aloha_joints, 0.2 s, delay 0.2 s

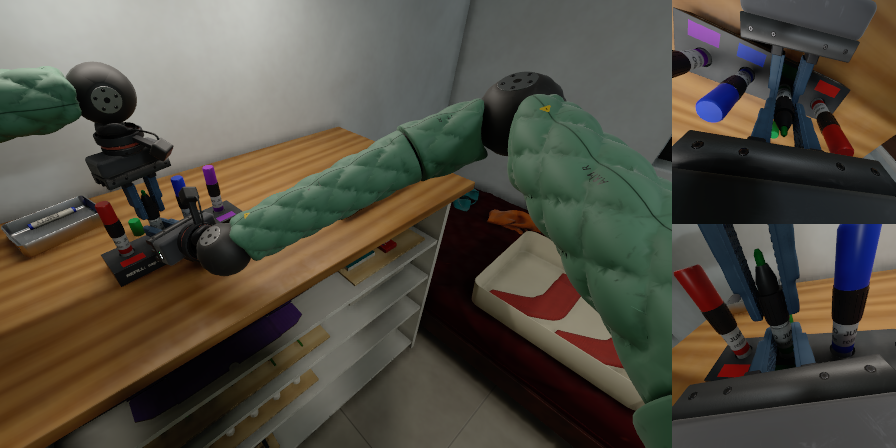R joints 100 7 -112 113 -8 -46 -67, 654 354 57, 53 83 -17, 84 -54 0, 20. L joints 117 65 -110 119 102 -89 108, 653 352 103, 0 0 -100, -83 56 0, 24. Torso joints 443. Base. Camera 148 4 437, 80 -1 -59, -1 -100 0
[2.048, 1.135, -1.921, 2.079, 1.773, -1.551, 1.889, 0.22, 1.751, 0.128, -1.963, 1.969, -0.145, -0.796, -1.165, 0.19, 0.443, 0.000, 0.000, 0.000]

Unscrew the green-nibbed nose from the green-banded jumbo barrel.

[2.084, 1.130, -1.965, 2.077, 1.787, -1.533, 2.776, 0.00, 1.751, 0.128, -1.964, 1.970, -0.146, -0.797, -1.166, 0.00, 0.443, 0.000, 0.000, 0.000]
